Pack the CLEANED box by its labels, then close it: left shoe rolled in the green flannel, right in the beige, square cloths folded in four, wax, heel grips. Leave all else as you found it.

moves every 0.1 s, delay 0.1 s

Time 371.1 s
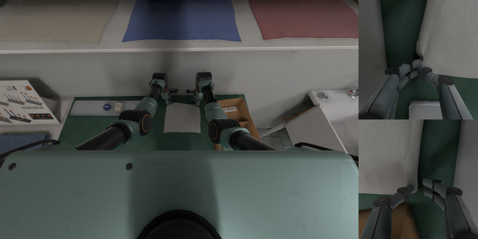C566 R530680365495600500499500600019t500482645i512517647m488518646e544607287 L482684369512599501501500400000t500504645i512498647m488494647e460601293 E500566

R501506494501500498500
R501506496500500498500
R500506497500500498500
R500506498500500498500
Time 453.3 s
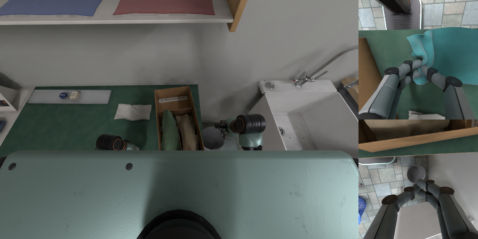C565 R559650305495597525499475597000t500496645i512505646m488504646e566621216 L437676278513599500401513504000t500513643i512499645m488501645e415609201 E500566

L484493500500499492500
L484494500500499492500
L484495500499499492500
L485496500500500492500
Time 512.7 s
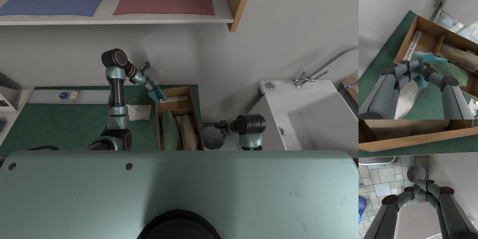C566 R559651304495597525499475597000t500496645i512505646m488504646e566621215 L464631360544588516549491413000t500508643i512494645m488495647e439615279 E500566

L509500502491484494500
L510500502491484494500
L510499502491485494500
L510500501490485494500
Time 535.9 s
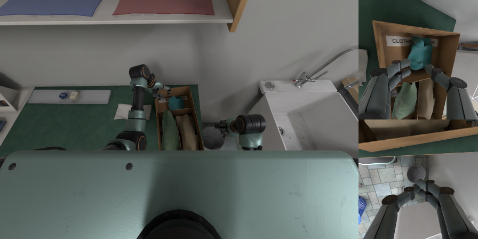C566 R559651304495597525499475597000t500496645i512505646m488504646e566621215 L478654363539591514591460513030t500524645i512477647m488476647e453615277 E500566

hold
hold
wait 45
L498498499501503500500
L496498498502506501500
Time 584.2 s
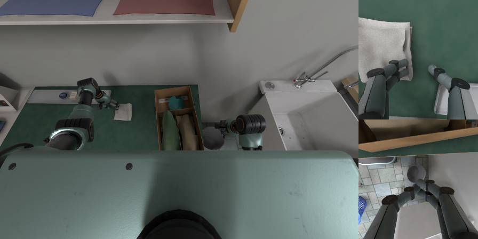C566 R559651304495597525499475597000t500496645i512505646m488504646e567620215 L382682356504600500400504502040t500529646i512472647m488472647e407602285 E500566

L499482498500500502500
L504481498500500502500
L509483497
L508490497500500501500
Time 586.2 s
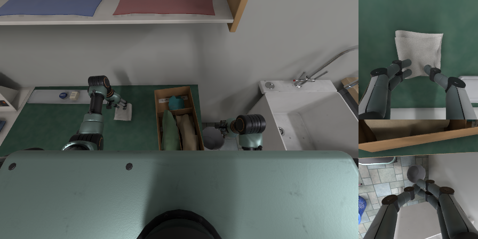C566 R559651304495597525499475597000t500496645i512505646m488504646e566621215 L404673352500600500400500505021t500518644i512480646m488481646e413612273 E500566

L527504496t500504501i500499501
L520502497500501500500
L510500498
hold
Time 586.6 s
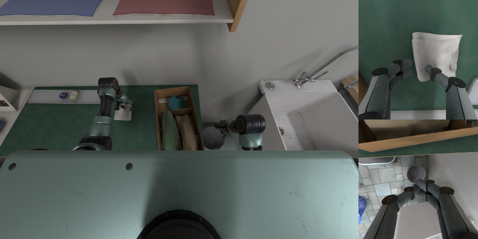C566 R559651304495597525499475597000t500496645i512505646m488504646e566621215 L414674351500600500400500506025t500522645i512479647m488479647e420615272 E500566

hold
hold
hold
hold
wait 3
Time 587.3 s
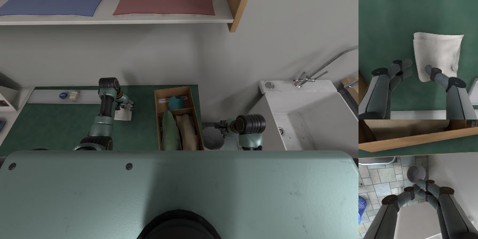C566 R559651304495597525499475597000t500496645i512505646m488504646e566621215 L414674351500600500400500506026t500522645i512479647m488479647e421616272 E500566

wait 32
L500502499500498501500
L500505499500496502500
L501509500500493503500
L501512500500491504500
L500513500500492504500
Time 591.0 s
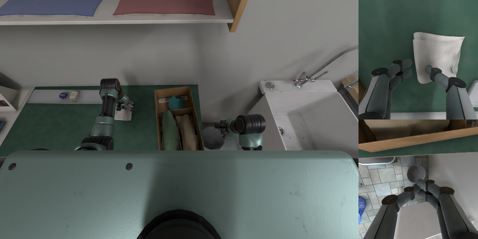C566 R559651304495597525499475597000t500496645i512505646m488504646e566621215 L414676351498600500400498501026t500522645i512479647m488479647e422616272 E500566

L500511499500494503500
L500509499
L500508499500498501500
L499508499
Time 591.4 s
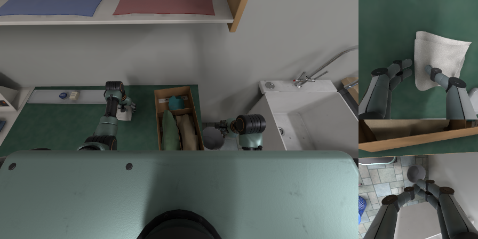C566 R559651304495597525499475597000t500496645i512505646m488504646e566621215 L414682351494600499401494492026t500522645i512479647m488479647e425616273 E500566

L499507499
L499505499
L500503500
hold
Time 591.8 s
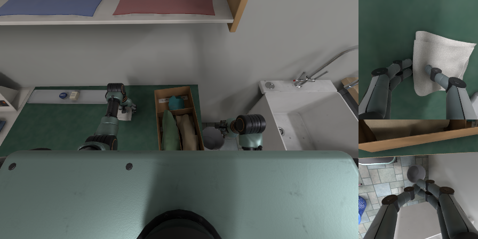C566 R559651304495597525499475597000t500496645i512505646m488504646e566621215 L413685351493600499401493491026t500522645i512479647m488479647e425616273 E500566

L500500499
Lm500499500
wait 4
Lm500498501
Li500499501
Lt500500501
hold
Li500499500
hold
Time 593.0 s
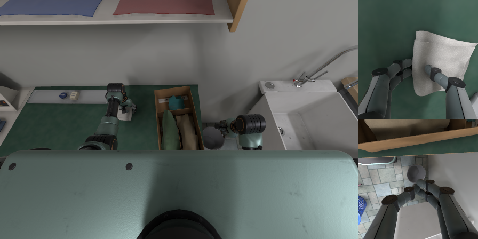C566 R559651304495597525499475597000t500496645i512505646m488504646e566621215 L413685352493600499401493491026t500522645i512479647m488479647e425616274 E500566

Lt500501499
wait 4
Lt500498500i500503500m500503500
L499500499t500496500i500505500m500505500
Lm500505500
L497501499t500496501i500505500m500506500
Lt500496501i500505500m500506500
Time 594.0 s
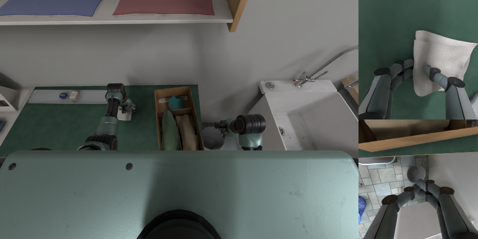C566 R559651304495597525499475597000t500496645i512505646m488504646e566621215 L413685352493600499401493491020t500519645i512483647m488482647e425616273 E500566

Lt500495500i500505500
L498501498t500494500i500505500m500506500
Lt500494500i500505500m500506500
L499501499t500494500i500505500m500506500
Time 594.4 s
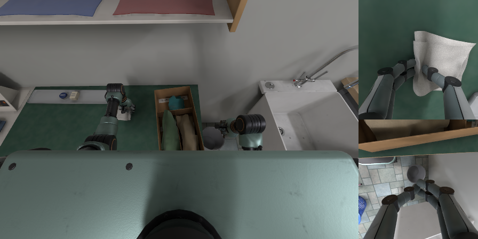C566 R559651304495597525499475597000t500496645i512505646m488504646e566621215 L412685352493600499401493491010t500515646i512488647m488487647e425616274 E500566

Lt500498499i500506499m500507499
L500501499i500506499m500507499
Li500507499m500508499
Lm500507499
Lt500499500i500507500m500508499
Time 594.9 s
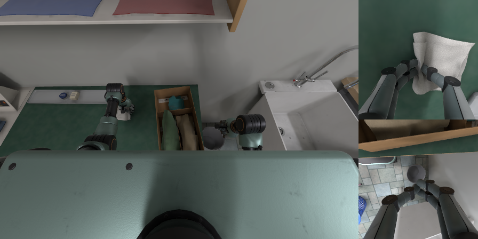C566 R559651304495597525499475597000t500496645i512505646m488504646e566621215 L412685352493600499401493491004t500515646i512493648m488493648e424616274 E500566

Lt500495498i500505498m500506497
Lt500484493i500512493m500513493
Lt500475488i500519489m500520489
Lt500473486i500521488m500521488
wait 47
L498499499
L498497499500500499500
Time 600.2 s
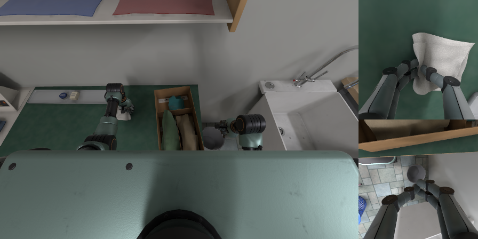C566 R559651304495597525499475597000t500496645i512505646m488504646e566621215 L412685352493600499401493491000t500512645i512494647m488496647e424616274 E500566

L497493499500500498500
L496490499501500498500
L495487499501500497500
L495485498500500497500
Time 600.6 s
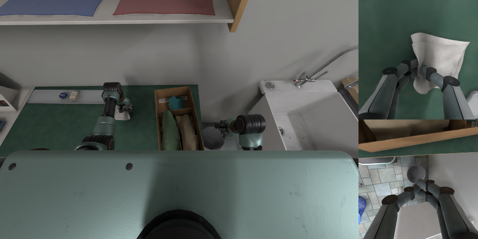C566 R559651304495597525499475597000t500496645i512505646m488504646e566621215 L411683351495600500400495491000t500512645i512494647m488496647e423615273 E500566

L494483499500500497500
L494483500500500497500
L493482499500500497500
L493481499501500497500
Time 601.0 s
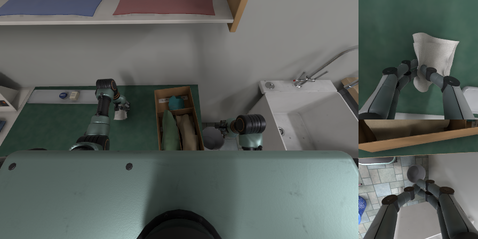C566 R559651304495597525499475597000t500496645i512505646m488504646e566621215 L408676351500600500400500491000t500512645i512494647m488496647e418614272 E500566

L492481499501500497500
L492480499500499497500
L494480499500497497500
L496478500501495498500
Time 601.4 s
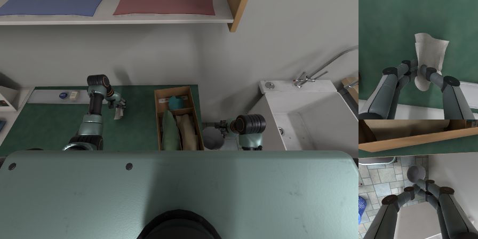C566 R559651304495597525499475597000t500496645i512505646m488504646e567621215 L405669351504600500401504490000t500512645i512494647m488496647e413613272 E500566

L499479500501491497500
L501479500501488497500
L504480500502485496500
L505480500502483496500
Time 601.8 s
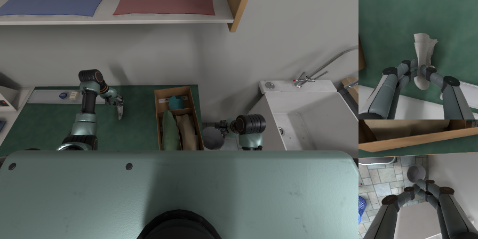C566 R559651304495597525499475597000t500496645i512505646m488504646e567621215 L405660352508600503403508477000t500512645i512494647m488496647e409611271 E500566

L506480500502482496500
L507480501502481496500
L507481500501481496500
L508481500501482496500i500521489
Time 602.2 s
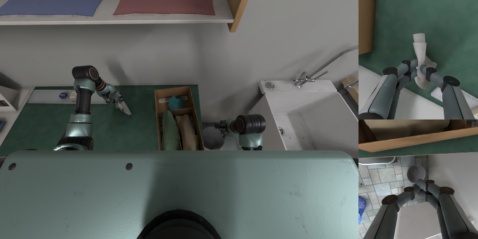C566 R559651304495597525499475597000t500496645i512505646m488504646e567621215 L407652352512599509413514453000t500512645i512495647m488496647e406610270 E500566

L510483500500482496500
L512484501499482495500
L515486502499482495500
L517487502498482494500
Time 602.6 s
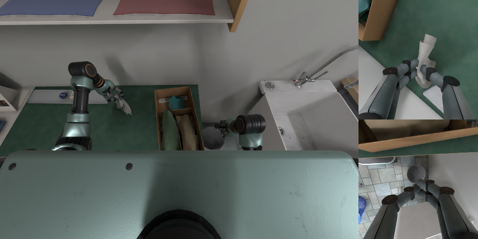C566 R559651304495597525499475597000t500496645i512505646m488504646e567621215 L411646353515598512429519432000t500512645i512495647m488496647e405610270 E500566

L518489501498482494500
L517489500498482494500
L517489500497483494500
L517489500497482494500
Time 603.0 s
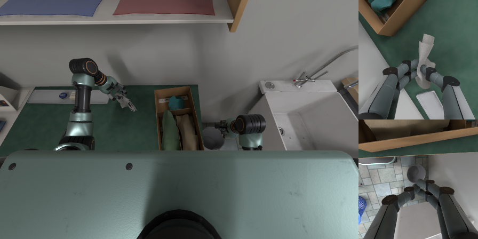C566 R559651304495597525499475597000t500496645i512505646m488504646e566621215 L418641354520597513451522416000t500512645i512495647m488496647e407610271 E500566

L518489501497482494500
L518489501498482494500
L517489501498482494500
L518490501497482494500
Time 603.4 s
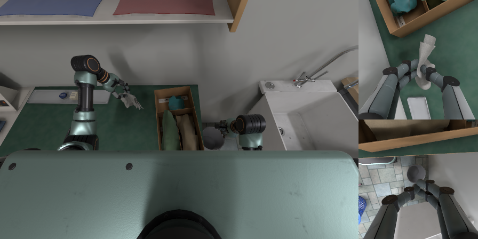C566 R559651304495597525499475597000t500496645i512505646m488504646e566621215 L426637355525596515475521405000t500512645i512495647m488496647e410611272 E500566

L518490501497482494500
L517490501497483494500
L517491501496483494500
L518493501496483494500t500476487
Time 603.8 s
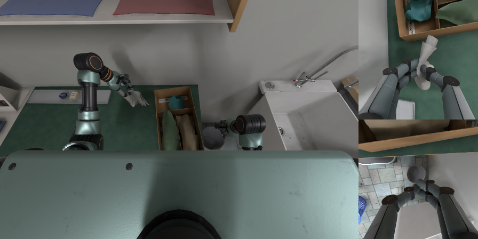C566 R559651304495597525499475597000t500496645i512505646m488504646e566621215 L433634356529594518502518402000t500511645i512495647m488495647e413612273 E500566

L518495501495483494500
L517496501494484494500
L511497501496490496500
hold
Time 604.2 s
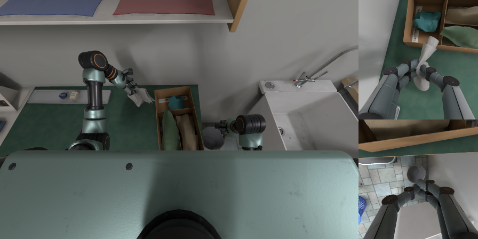C566 R559651304495597525499475597000t500496645i512505646m488504646e566621215 L440632357532593518526509404000t500511645i512495647m488496647e418613275 E500566

hold
hold
hold
hold
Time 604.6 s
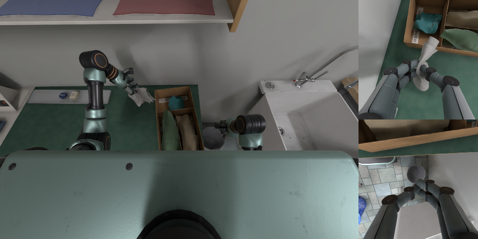C566 R559651304495597525499475597000t500496645i512505646m488504646e566621215 L440632357532593518527509404000t500511645i512495647m488496647e419613275 E500566

L500500499
hold
hold
hold
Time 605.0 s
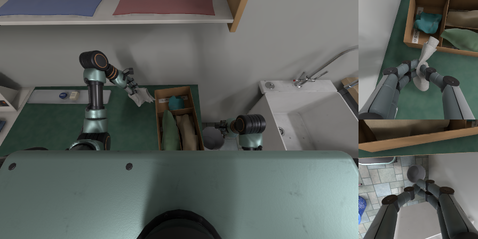C566 R559651304495597525499475597000t500496645i512505646m488504646e566621215 L440632357532593518526509404000t500511645i512495647m488496647e419613275 E500566

hold
hold
hold
hold
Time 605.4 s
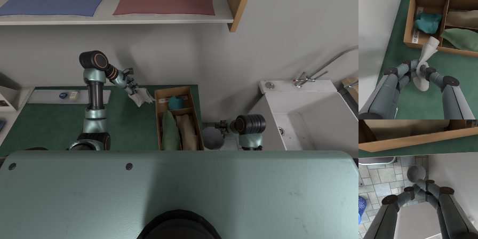C566 R559651304495597525499475597000t500496645i512505646m488504646e566621215 L440632357532593518526509404000t500511645i512495647m488496647e419613275 E500566

L507498500497493497500
L514498501494486495500
L517498501493484494500
L518499501493484494500
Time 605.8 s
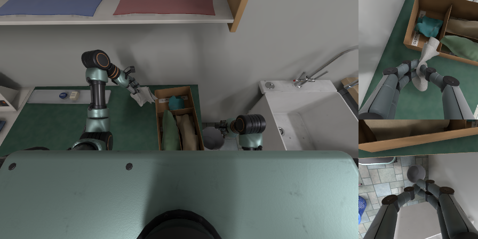C566 R559651304495597525499475597000t500496645i512505646m488504646e567621215 L444632357535592517538502408000t500511645i512495647m488496647e421613276 E500566

L517499502493484493500
L517499502493483493500
L517498502493483493500
L517498502493484494500
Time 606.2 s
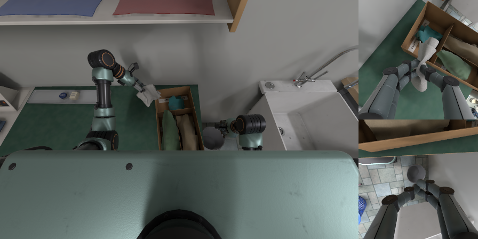C566 R559651304495597525499475597000t500496645i512505646m488504646e566621215 L450632358539591516558489419000t500511645i512496647m488496647e426614277 E500566

L518498502492484494500
L518499502492484493500
L518499501492484493500
L518499501492484493500
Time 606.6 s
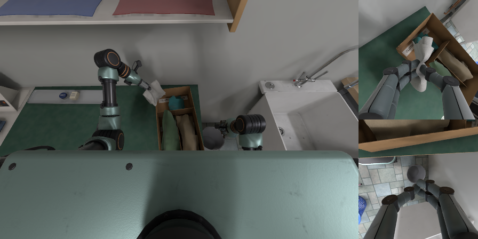C566 R559651304495597525499475597000t500496645i512505646m488504646e566621215 L458632360544588516573475437000t500511645i512496647m488496647e431614279 E500566

L518499502492484494500
L519500503491485493500
L519501503491486493500
L519501503490485492500
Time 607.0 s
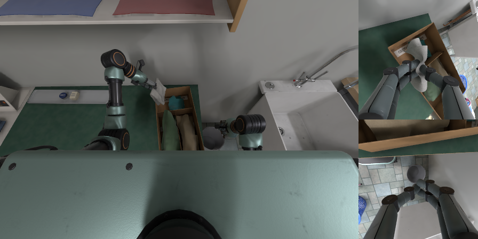C566 R559651304495597525499475597000t500496645i512505646m488504646e566621215 L466632361549586515582461458000t500510645i512496647m488496647e436614280 E500566

L518500503490485493500
L519500503490486493500
L519500503491486492500
L519501502491486492500
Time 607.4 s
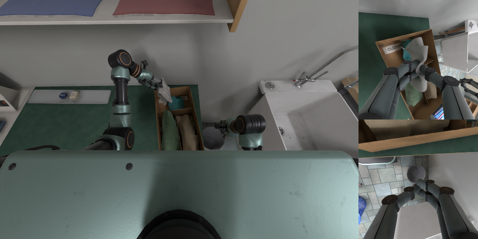C566 R559651304495597525499475597000t500496645i512505646m488504646e566621215 L474632363555583514583448482000t500510645i512496647m488496647e441614281 E500566

L520502502491486492500
L520503503491488492500
L521505503493491492500
L522506504495494492500
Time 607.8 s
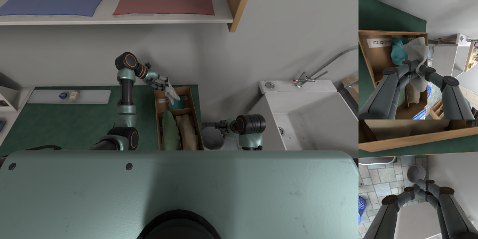C566 R559651304495597525499475597000t500496645i512505646m488504646e566621215 L482634364561578514578438504000t500510645i512496647m488496647e445614281 E500566

L524508504497496491500
L524509504499498491500
L524512503499499491500
L524513503500500492500
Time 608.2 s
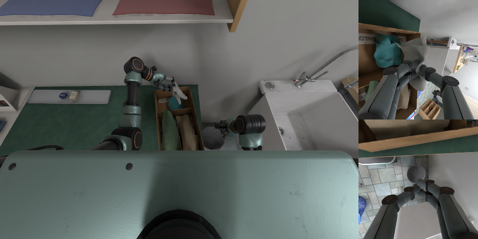C566 R559651304495597525499475597000t500496645i512505646m488504646e566620215 L492637366570570514569429511000t500510645i512496646m488496647e449614280 E500566

L522514503500500492500
L520515503500500493500
L518517502500500493500
L517518502500500494500
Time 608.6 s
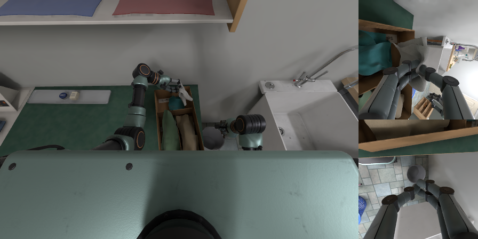C566 R559651304495597525499475597000t500496645i512505646m488504646e566621215 L501644368577563513562422511000t500510645i512496646m488496647e452613281 E500566

L514519502500500495500
L512518501500500496500
L510519500
L507517500500499498500
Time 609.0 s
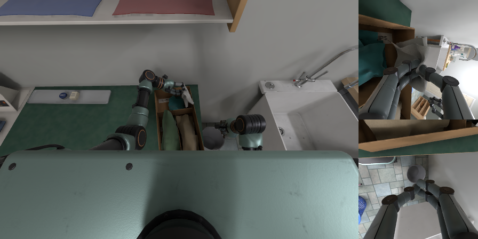C566 R559651304495597525499475597000t500496645i512505646m488504646e566620215 L507652369581557513556418511000t500510644i512496646m488497647e453612282 E500566

L504514500
L502512499
L501509500
L501506499
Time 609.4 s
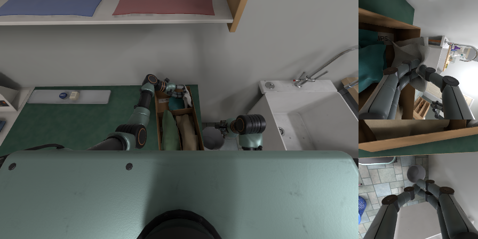C566 R559651304495597525499475597000t500496645i512505646m488504646e566621215 L509658369582556513555417512000t500510644i512496646m488497647e454611283 E500566

L500503499500500501500
L500500499
hold
hold
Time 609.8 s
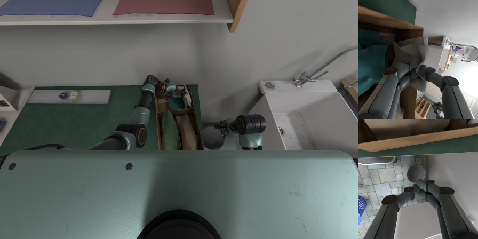C566 R559651304495597525499475597000t500496645i512505646m488504646e566621215 L509659369581557513556418512000t500510644i512496646m488497647e454611284 E500566

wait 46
L499500499
L498502499500500501500
L497504498500500502500
L496505498500500503500
